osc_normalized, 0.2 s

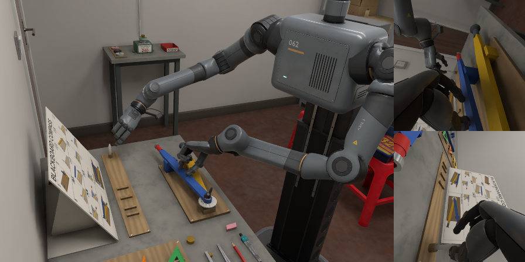R 515 -521 85, 57 -28 -77, 64 74 21, 11, tips 16 27 123, 25 66 125, 6 44 75, -13 40 66. L 418 -224 78, 62 -8 -78, -3 99 -13, 13, tips 17 -26 123, 25 -67 125, 6 -43 75, -13 -40 66. Camera 1057 528 791, -59 -64 -49, -76 65 6

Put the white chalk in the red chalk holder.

[0.038, -0.021, -0.046, -0.002, -0.008, -0.021, 0.77, 0.000, 0.000, 0.000, 0.000, 0.000, 0.000, 0.000, 0.000, 0.000, 0.000, 0.000, 0.000, 0.000, 0.000, 0.000, 0.000, 0.000, 0.000, 0.53, 0.000, 0.000, 0.000, 0.000, 0.000, 0.000, 0.000, 0.000, 0.000, 0.000, 0.000, 0.000]
